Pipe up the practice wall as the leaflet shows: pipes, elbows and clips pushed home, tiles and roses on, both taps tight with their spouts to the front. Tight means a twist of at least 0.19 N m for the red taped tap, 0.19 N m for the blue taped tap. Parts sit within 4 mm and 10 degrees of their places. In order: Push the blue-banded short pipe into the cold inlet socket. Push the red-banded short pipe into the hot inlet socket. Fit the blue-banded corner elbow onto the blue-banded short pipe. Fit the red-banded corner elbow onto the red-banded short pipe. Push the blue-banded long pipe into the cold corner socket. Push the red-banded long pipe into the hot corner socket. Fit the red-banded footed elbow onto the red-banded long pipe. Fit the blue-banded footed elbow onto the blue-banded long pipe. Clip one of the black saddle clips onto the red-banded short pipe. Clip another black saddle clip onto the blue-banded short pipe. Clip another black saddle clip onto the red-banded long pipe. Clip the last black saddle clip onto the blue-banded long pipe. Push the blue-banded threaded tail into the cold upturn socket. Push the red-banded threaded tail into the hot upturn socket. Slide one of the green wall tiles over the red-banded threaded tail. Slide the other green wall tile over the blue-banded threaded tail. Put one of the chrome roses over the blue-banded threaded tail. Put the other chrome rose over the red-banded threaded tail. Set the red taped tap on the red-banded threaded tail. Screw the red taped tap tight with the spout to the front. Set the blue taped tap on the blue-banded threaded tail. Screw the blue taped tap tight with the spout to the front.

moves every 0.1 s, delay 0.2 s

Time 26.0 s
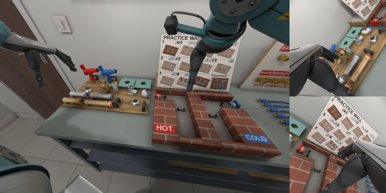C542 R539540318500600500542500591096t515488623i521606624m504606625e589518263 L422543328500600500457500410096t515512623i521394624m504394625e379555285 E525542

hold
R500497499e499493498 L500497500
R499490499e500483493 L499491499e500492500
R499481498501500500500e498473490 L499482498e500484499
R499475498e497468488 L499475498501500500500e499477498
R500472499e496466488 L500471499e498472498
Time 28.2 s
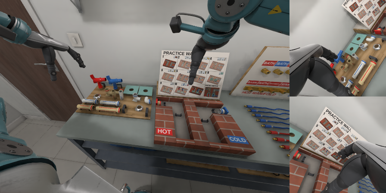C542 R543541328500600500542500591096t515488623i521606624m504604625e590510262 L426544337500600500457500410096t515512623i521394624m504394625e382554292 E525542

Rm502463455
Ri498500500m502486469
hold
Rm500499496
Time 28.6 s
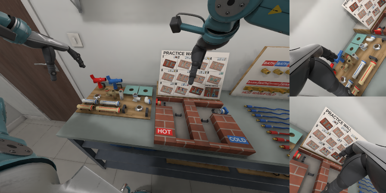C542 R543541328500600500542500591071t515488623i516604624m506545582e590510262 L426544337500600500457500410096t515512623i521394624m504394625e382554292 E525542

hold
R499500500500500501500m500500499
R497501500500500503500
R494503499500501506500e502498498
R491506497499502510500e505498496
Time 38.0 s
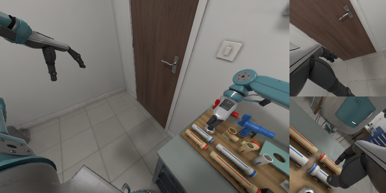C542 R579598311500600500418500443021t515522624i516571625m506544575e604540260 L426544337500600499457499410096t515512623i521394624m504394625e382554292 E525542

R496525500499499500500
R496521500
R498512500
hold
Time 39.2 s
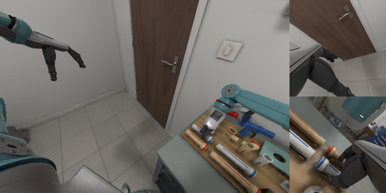C542 R577616311501600500419500441021t515522624i516571625m506544575e601550261 L426544337500600499457499410096t515512623i521394624m504394625e382554292 E525542

hold
Rt500502500i500498500
Rt500504500i500496500
Ri499496500
Rt499504500i499496500
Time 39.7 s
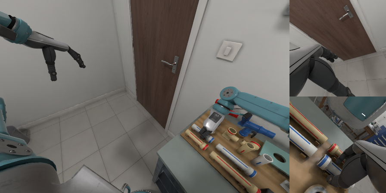C542 R577618311501600500419501441019t516522624i516570625m506544575e600551262 L426544337500600499457499410096t515512623i521394624m504394625e382554292 E525542

Rt500503500i500496500
Rt500503500i500495500
Rt500501500i500498500
Rt500502499i500497499m500500499
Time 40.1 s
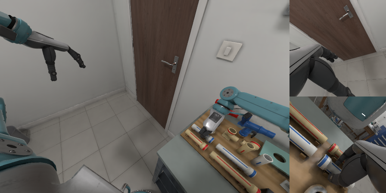C542 R577618311501600500419501441013t515527624i515566626m506544575e600551262 L426544337500600499457499410096t515512623i521394624m504394625e382554292 E525542

Rt500507499i501493498m500500497
Rt501510498i502490497
Rm500500497
Rt501510498i501490498m500500497
Rm500500497
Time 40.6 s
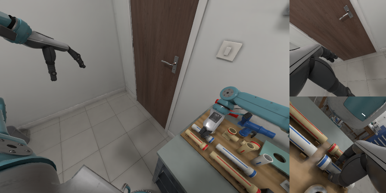C542 R577618311501600500419501441011t515527624i515564625m506544572e600551262 L426544337500600499457499410096t515512623i521394624m504394625e382554292 E525542

Rm500500497
Rm500500497
E498500
Rm500500497 E481501
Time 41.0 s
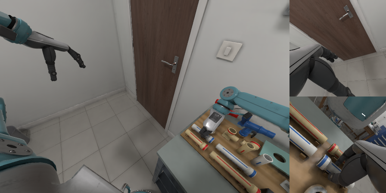C542 R577618311501600500419501441011t515528624i515564626m506544569e600550262 L426544337500600499457499410096t515512623i521394624m504394625e382554292 E525542

E453503
Rm500500497 E425504
E413505
E424504
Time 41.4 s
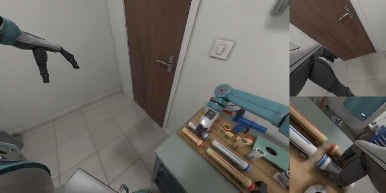C542 R571618316501600500424501435011t515528624i515564626m507544565e597550269 L418544331500600499464499407096t515512623i521394624m504394625e378554283 E521542

Rm500501499 E451503
hold
hold
hold
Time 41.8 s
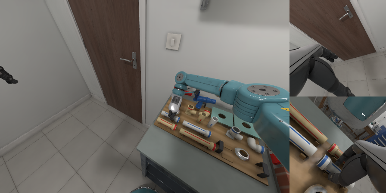C543 R539618335500600501449501414011t515528624i515564626m507544563e579550299 L389543299500600499496499400096t515512623i521394624m504394625e367554241 E502543

hold
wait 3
Li499500500m500508500
Li497500500m500530494
Li495500500m501552474
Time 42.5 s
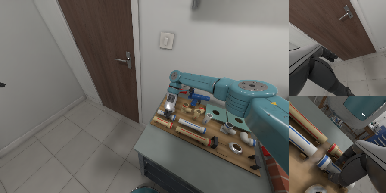C543 R535617336500600501451501413012t515528624i515564626m507545563e577550301 L387543296500600499500499400096t515512623i521394624m504394625e366554237 E500543

Li495500500m502550454
Lm501528458
Lm501509477
Lm501501492
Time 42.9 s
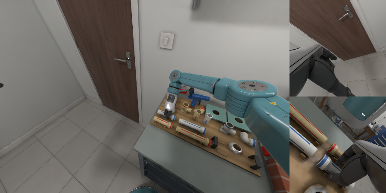C543 R535617336500600501451501413012t515528624i515564626m507545563e577550301 L387543296500600499500499400073t515512623i516395624m505453589e366554237 E500543

Lm500501498
hold
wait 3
R499487500
R501474500
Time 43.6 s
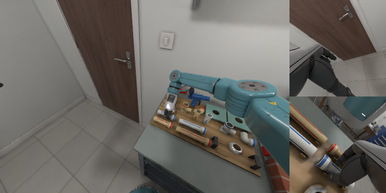C543 R535617336500600501451501413012t515528624i515564626m507545563e577550301 L387543296500600499500499400072t515512623i515395624m506457575e366554237 E500543

R510469499
R523471497
R538473495e531482491
R551474494e537482486
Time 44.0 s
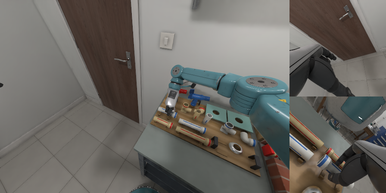C543 R537609336501600501452501413012t515528624i515564626m507545563e580546301 L387543296500600499500499400072t515512623i515395624m506457575e366554237 E500543

R558477493e538485483
R558482492e535490482
R548488493e526494486
R534492495e516495491
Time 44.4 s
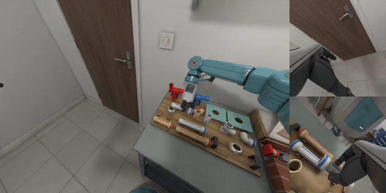C543 R557598334500600501451501413012t515528624i515564626m507545563e595539295 L387544296500600500500500400072t515512623i515395624m506457575e366554237 E500543

R517496498e507499496
R505498500e501500500
hold
R500500500
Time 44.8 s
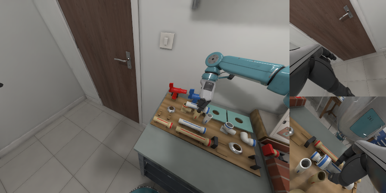C543 R572594331500600501451501413012t515528624i515564626m507545563e604536290 L387543296500600499499499400072t515512623i515395624m506457575e366554237 E500543

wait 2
L500502502
L501507506499499499500
L503513511499497498500e502508505
L504518516498496497500e504512510
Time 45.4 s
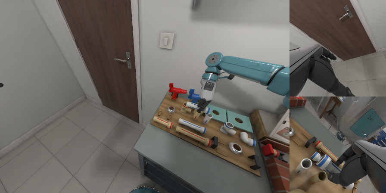C543 R572594331500600501451501413012t515528624i515564626m507545563e604537290 L387544296500600499500499400072t515512623i515395624m506457575e366554237 E500543

L507522521498496497500e505514512
L510526524498496497500e506515513
L515530527498496497500e508518516
L520533530498497497500e510519519
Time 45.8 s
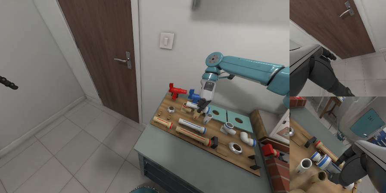C543 R572594331500600501451501413012t515528624i515564626m507545563e604537290 L389551303504600497504497400072t515512623i515395624m506457575e368558240 E500543

L525534531498498498500e512519521
L531534531499498499500e513518523
L536533531500499500500e515516524
L540531530501501501500e516515524
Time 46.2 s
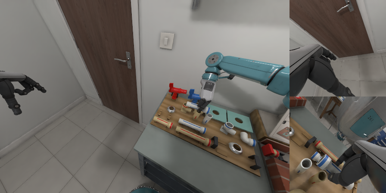C543 R572594331501600501451501413012t515528624i515564626m507545563e604537290 L397565315508599493509492401072t515512623i515395624m506457575e372565248 E500543

L542528526502502502500e516512523
L543525523503503502500e516510523
L542521520503504502500e516508521
L539517516503504503500e515506519
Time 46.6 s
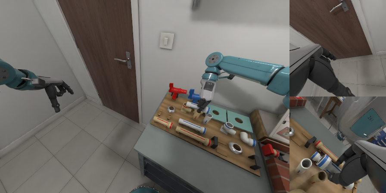C543 R572594331501600501451501413012t515528624i515564626m507545563e604537290 L414578327506600493509493401072t515512623i515395624m506457575e378571258 E500543

L534513512504504503500e513504516
L529511508504503502500e510503512
L522508506503503501500e508502509
L515505504e505501506
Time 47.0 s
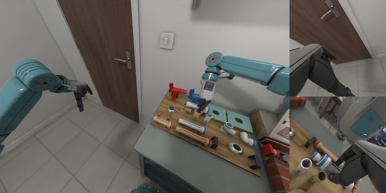C543 R572594331500600501451501413012t515528624i515564626m507545563e604537290 L430586334501600497503497400072t515512623i515395624m506457575e385573267 E500543

L507502502501501500500
hold
hold
hold
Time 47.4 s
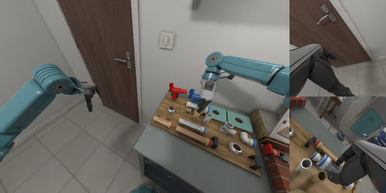C543 R572594331500600501451501413012t515528624i515564626m507545563e604537290 L437588336500600500500500400072t515512623i515395624m506457575e387574270 E500543

hold
L516504498500502500500t500496501i500509502
L533507495500505500500t500491502i500515502
L548510494500508500500t500489501i500516501
L556512493500509500500t500487500i500511500
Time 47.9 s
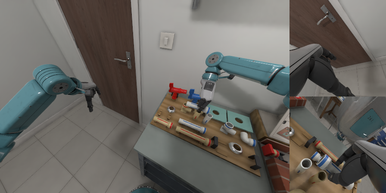C543 R572594331501600501451501413012t515528624i515564626m507545563e604537290 L439589336500600500499500400070t515511623i515397624m506457575e389575271 E500543

L560513492500510500500t500490500i500511500
L561513491500510500500t500490500i500512500
L561514491500510500500t500489500i500511500
L561513492500510500500t500490500i500505500
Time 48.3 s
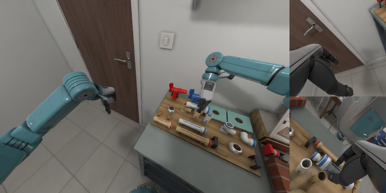C543 R572594331501600500451501413012t515528624i515564626m507545563e604537290 L462593333500600500486500401045t515496625i515415626m506457575e401580279 E500543

L561513492500510500500t500490500i500505500
L561513492500510500500t499500500i500502500e541504511
Rt500510497 L561513491500510499500t500494499i501511498m500500499e539498512
L561513491500510499500t500499500i500502500m500499500e537492513
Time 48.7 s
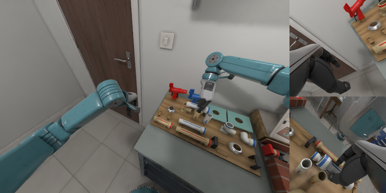C543 R572594331501600501451501413012t515528624i515564626m507545563e604537290 L488599329499600500472499404028t515484625i515425626m506457575e419584285 E500543

L560514492500510500500t500495500e539493509
L556512493500509499500t500492499i500505499m500500499e540496504
L545510493500507499500t500497500i499499500m501500500
L532507495501505499500
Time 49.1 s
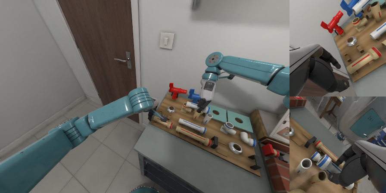C543 R572594331501600500451501413011t515528624i515564626m507545563e604537290 L514605326499600500458499409023t515481625i516429625m506456574e437582290 E500543

L517504498501503499500m500500501
Lt500501500
hold
hold
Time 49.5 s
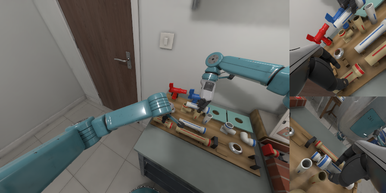C543 R572594331500600500451501413011t515528624i515564626m507545563e603537290 L528608324499600500451500413020t515478624i515429625m507456574e448582290 E500543

L499510500
L498521500499500500500
L498524501
L500520501
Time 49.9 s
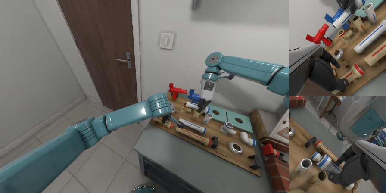C543 R572594331500600501451501413011t515528624i515564626m507545563e604537290 L528610324500600500451500413021t515478624i515429625m506457574e447583290 E500543

L500512500
hold
hold
Lt500497500i500503500
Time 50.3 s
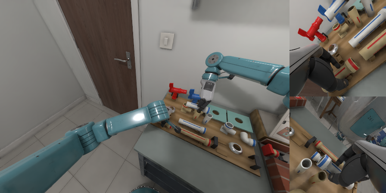C543 R572594331500600501451501413011t515528624i515564626m507545563e604537290 L528618324500600499451499413021t515478624i515429625m506457574e446586288 E500543

Lt500495500i500505500
Lt500495500i500506500
Lt500496500i500506500
Lt500496500i500506500
Lt500501500i500502500
